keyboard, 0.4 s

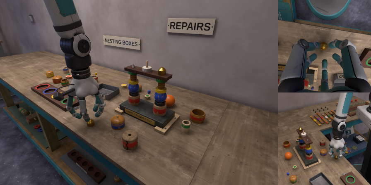R -195 334 486, 0 100 0, -13 0 99, 50, tips 0 -33 146, 32 -11 146, 20 27 146, -19 27 146, -31 -10 146. Base. Camera 387, 0 45 89, 100 1 0

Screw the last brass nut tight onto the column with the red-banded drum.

> d2 f27 s4 x9 thumb 0 5 0 index -5 3 0 middle -4 -3 0 ring 2 -4 0 little 4 0 0
